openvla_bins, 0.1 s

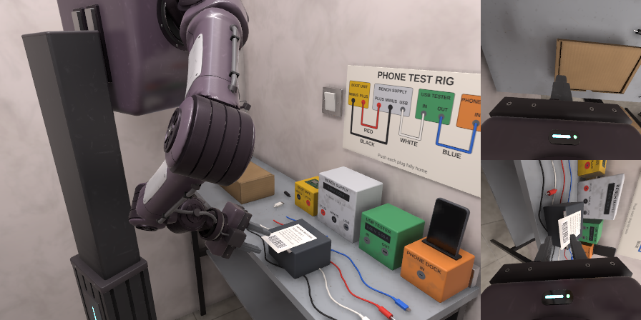R 46 190 778, 76 37 54, 47 -88 -5, 36. L -40 -55 1291, 5 94 35, 46 29 -84, 0. Base. Camera 546, -5 -94 -35

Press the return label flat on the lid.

136 127 131 128 128 128 83 128 128 128 128 128 128 0 128 128 128
